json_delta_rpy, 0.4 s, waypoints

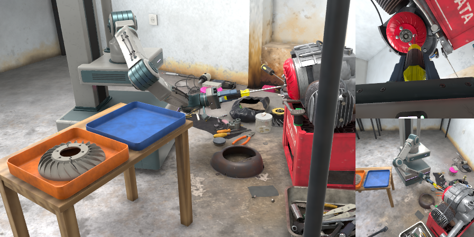R 563 -13 335, 98 13 18, 8 56 -82, 31. Base. Camera 745 -1589 952, -25 87 -42, 97 25 -6

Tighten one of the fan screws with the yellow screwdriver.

{"arm": {"position": {"x": -6.1, "y": -1.7, "z": -0.1}, "rotation": {"roll": 4.9, "pitch": -0.2, "yaw": 0.8}, "grip": 0.19}, "base": {"forward": 0.2, "left": 0.0, "turn_left": 0.0}}
